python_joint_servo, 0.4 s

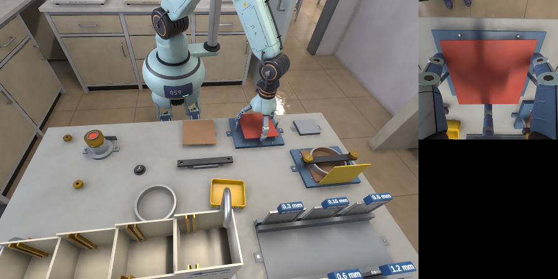R joints -31 34 100 -8 38 -16, 421 267 868, 2 0 -100, 60 80 1, 142, tips 0 -85 145, 74 42 145, -61 35 147. Torso joints 263. Base. Camera 929 -84 1457, -62 18 -76, 24 97 4
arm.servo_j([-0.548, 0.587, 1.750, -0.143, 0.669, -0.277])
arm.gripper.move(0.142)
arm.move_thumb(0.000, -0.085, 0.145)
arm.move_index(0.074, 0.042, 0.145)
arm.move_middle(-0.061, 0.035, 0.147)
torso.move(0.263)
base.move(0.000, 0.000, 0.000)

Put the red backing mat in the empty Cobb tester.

arm.servo_j([-0.547, 0.595, 1.749, -0.145, 0.661, -0.273])
arm.gripper.move(0.129)
arm.move_thumb(0.000, -0.074, 0.149)
arm.move_index(0.060, 0.033, 0.150)
arm.move_middle(-0.048, 0.028, 0.149)
